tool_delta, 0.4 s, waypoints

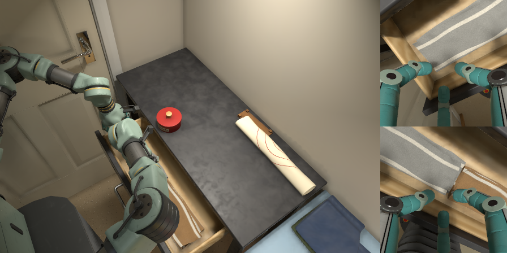R -150 877 491, 9 99 15, 56 7 -83, 31, tips 0 -23 147, 20 12 147, -20 12 147. L -245 873 635, 16 99 3, 55 -6 -83, 37, tips 0 26 146, 23 -13 147, -23 -13 146. Base. Camera 1732, 1 80 60, 100 -2 0

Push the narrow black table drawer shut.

R461511490498500512486t500504499i494496498m506497498 L500511467498502495511t500506500i505497500m496498500 B500500500
